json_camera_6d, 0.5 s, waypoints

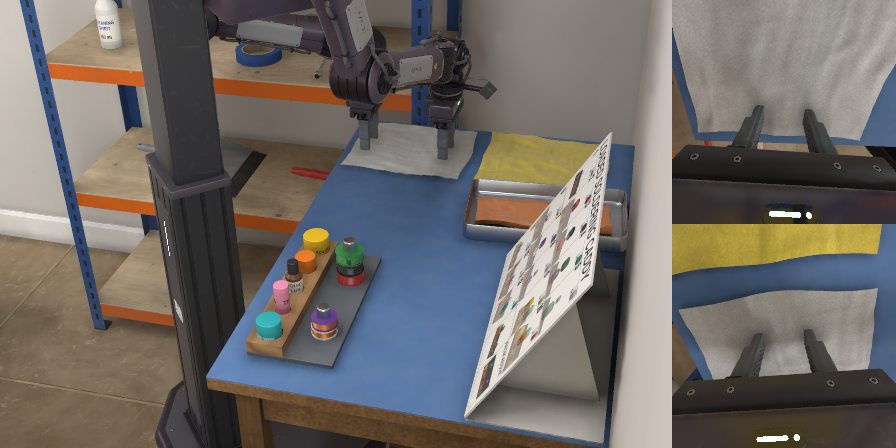R 232 -161 2016, 4 84 54, -33 52 -79, 46. L 72 -185 2067, 4 85 53, -33 51 -79, 46. Base. Camera 1755, -4 -84 -54
{"right": {"position": [0.232, -0.161, 2.016], "rotation": [0.944, 0.144, -0.296, -0.327, 0.517, -0.791], "gripper": 0.046}, "left": {"position": [0.072, -0.185, 2.067], "rotation": [0.943, 0.144, -0.301, -0.331, 0.515, -0.791], "gripper": 0.046}, "base": [0.000, 0.000, 0.000]}

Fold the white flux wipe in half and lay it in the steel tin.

{"right": {"position": [0.231, -0.157, 2.019], "rotation": [0.944, 0.143, -0.296, -0.327, 0.518, -0.790], "gripper": 0.041}, "left": {"position": [0.072, -0.180, 2.070], "rotation": [0.943, 0.144, -0.301, -0.331, 0.516, -0.790], "gripper": 0.041}, "base": [0.000, 0.000, 0.000]}
